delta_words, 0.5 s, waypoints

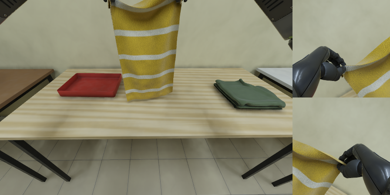R 117 -27 532, -14 75 65, -8 -66 75, 0, tips 18 48 122, 21 59 127, 2 53 124, -13 49 122, -27 51 109. L -124 -27 535, 14 73 66, -8 68 -73, 0, tips 19 -47 121, 22 -60 126, 4 -53 123, -12 -50 122, -27 -53 110. Base. Head 0 29. Camera 470, 0 62 78, 100 0 0

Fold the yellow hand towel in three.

R right 2 down 10 away 41 tipnear 1 cw 1t504532480i498472487m502490495r500500500l500500500 L left 2 down 10 away 42 tipaway 0t502468479i497527488m500507496r500500500l500499500 B500500500 E500500
